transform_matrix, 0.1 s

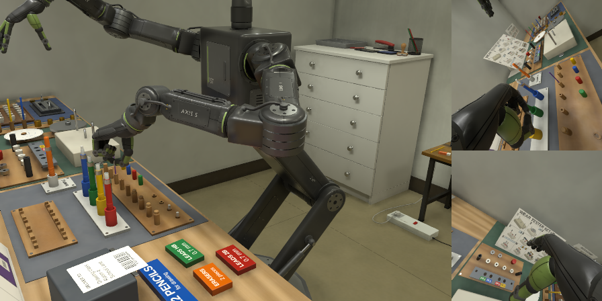R 606 -232 355, 0 0 -100, 100 0 0, 96, tips 15 -12 123, 21 106 124, 4 106 125, -13 107 122, -28 104 102. L 465 161 107, 19 -5 -98, -60 79 -15, 0, tips 17 -34 106, 19 -52 107, 6 -44 71, -10 -40 63, -21 -39 57. Base. Camera 629 1128 505, -41 -84 -36, -90 44 0
right matrix: 0.000 1.000 -0.002 0.606 1.000 0.000 -0.001 -0.232 -0.001 -0.002 -1.000 0.355; gripper: 0.096; thumb: 0.015 -0.012 0.123; index: 0.021 0.106 0.124; middle: 0.004 0.106 0.125; ring: -0.013 0.107 0.122; little: -0.028 0.104 0.102
left matrix: -0.778 -0.599 0.189 0.465 -0.616 0.786 -0.049 0.161 -0.119 -0.155 -0.981 0.107; gripper: 0.000; thumb: 0.017 -0.034 0.106; index: 0.019 -0.052 0.107; middle: 0.006 -0.044 0.071; ring: -0.010 -0.040 0.063; little: -0.021 -0.039 0.057
base: 0.000 0.000 0.000

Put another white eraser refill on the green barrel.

right matrix: -0.001 1.000 -0.002 0.606 1.000 0.001 -0.001 -0.232 -0.001 -0.002 -1.000 0.355
left matrix: -0.777 -0.599 0.193 0.501 -0.617 0.785 -0.049 0.146 -0.122 -0.157 -0.980 0.137; thumb: 0.017 -0.034 0.105; index: 0.019 -0.050 0.106; middle: 0.006 -0.043 0.071
